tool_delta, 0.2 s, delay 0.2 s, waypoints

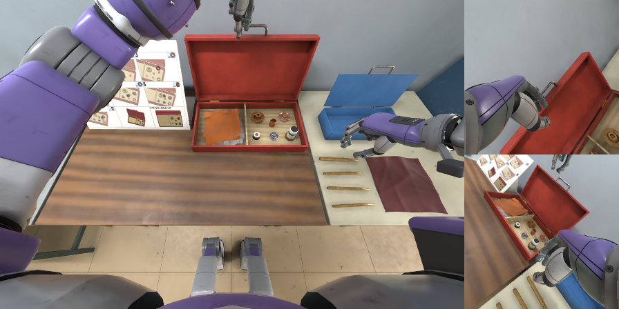R 321 359 202, 0 100 0, -45 0 89, 21, tips 15 29 125, 24 65 125, 6 65 125, -10 40 66. L 25 217 493, 0 99 13, -36 13 -92, 19, tips 15 -30 125, 24 -64 126, 6 -64 125, -10 -40 66. Base. Head 0 63. Camera 1332, 0 89 45, 100 0 0

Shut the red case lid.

R493492499501499503501t500499500i500500500r500500500 L506439489507498469500t500500500i500500501m500500500r500500500 B500500500
